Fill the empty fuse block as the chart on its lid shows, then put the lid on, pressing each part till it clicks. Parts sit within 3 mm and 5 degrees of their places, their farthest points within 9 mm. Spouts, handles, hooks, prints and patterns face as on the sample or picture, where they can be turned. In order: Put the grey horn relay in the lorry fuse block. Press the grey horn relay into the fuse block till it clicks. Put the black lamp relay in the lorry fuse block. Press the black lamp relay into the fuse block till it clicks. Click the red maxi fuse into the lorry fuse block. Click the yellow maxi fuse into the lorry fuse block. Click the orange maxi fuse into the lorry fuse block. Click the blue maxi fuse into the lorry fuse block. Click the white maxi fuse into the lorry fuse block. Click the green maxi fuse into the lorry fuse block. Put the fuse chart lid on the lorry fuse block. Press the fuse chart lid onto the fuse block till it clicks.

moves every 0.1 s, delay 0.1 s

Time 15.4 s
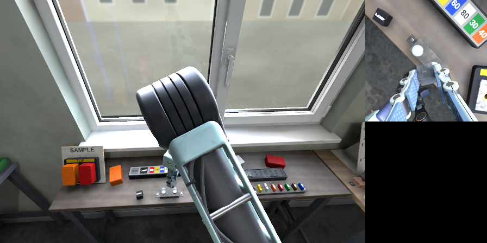C538 R501663355498599489547511588028e498531299

R557503506492504483500
R557503506492504482500
R556503506492505482500
R555502505492505483500
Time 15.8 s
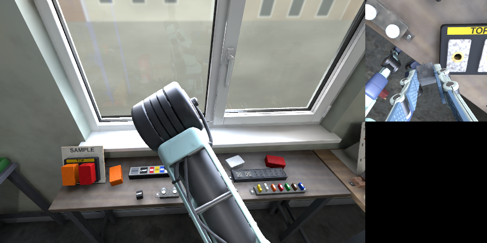C538 R522664357519595477554509583028e494541306

R556502505493505483500
R556503505493505483500e495535521
R553506505493504483500
R547514505494504485500
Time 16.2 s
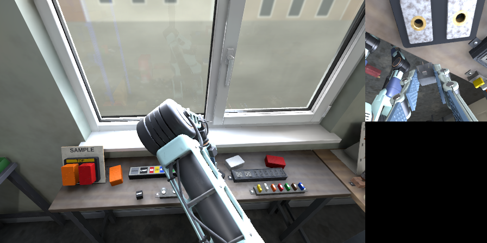C538 R546665359540585465562503578028e493555315

R536524504495503489500
R523530503497502493500
R510533501
R502531500
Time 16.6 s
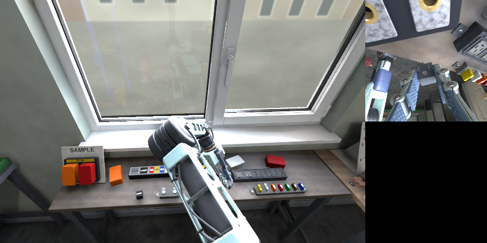C538 R557679360548577459565500576028e495571323

R499526500
R499520501
R500514500
R500508500
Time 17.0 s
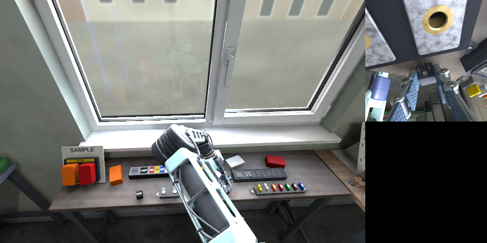C538 R557685360548577459565500576028e496577325

hold
R499506500501500500500
hold
hold
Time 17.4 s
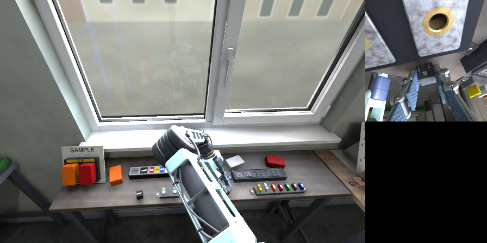C537 R557685361548577459565500576028e496577325

R500503500501500500521
R500501500
R501496500501500501500
R501493500503500503500
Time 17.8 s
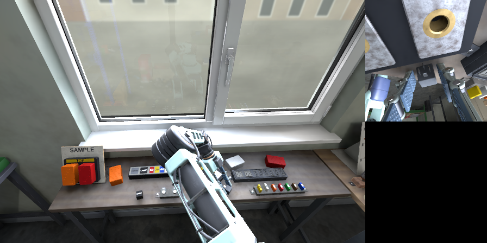C538 R557685360548578459565500576049e496576324

R501494500506500507500
R502494499510500512500
R503493498515500517500
R505494497518500521500
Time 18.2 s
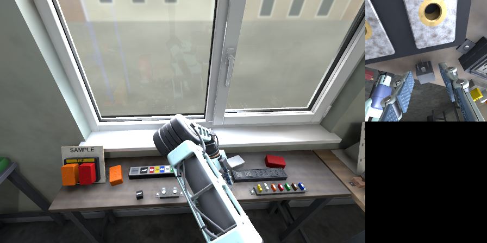C538 R558683359530592475565500576049e501561322

R505494497520500524500
R506495498520500524500
R507495498520500524500e581456489
R507496498519500523500e582471488
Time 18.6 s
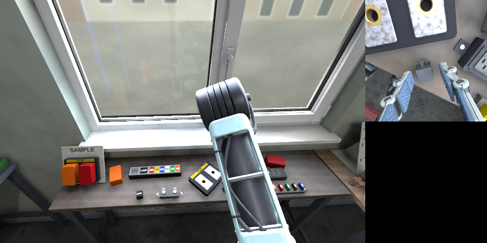C538 R559682358500600500565500576049e529538318

R507498497518500522500e584483487
R507500497518500522500e581496487
R506502497519500522500e580509487
R506504498521499524500e579522489
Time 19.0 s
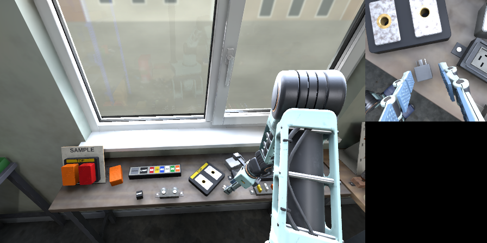C538 R561682356465589530565500576049e564535313

R506505499522499525500e576536491
R505507499521500525500
R504507499521500525500
R504508498521499524500
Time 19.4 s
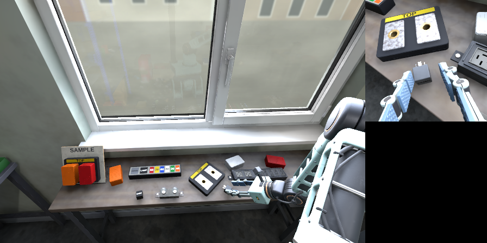C538 R563684356440562551565500576049e593553309

R503508497519499521500
R501508498515500518500
R500506499511500514500
R500505499508500510500
